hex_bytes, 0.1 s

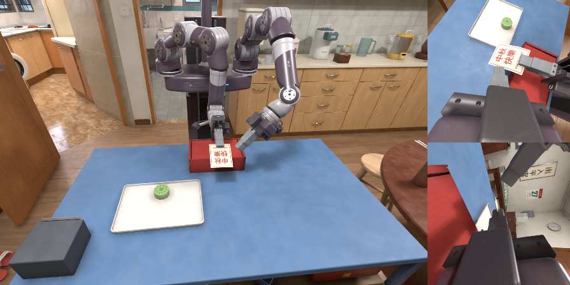R 28 437 642, 7 18 -98, 2 -98 -18, 0. L 97 411 599, -67 70 -25, -34 1 94, 0. Base. Camera 566, 1 55 83, 100 -1 0

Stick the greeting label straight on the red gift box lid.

7FE8097E4800800800F9080781B7F1805804805F416D17F9806
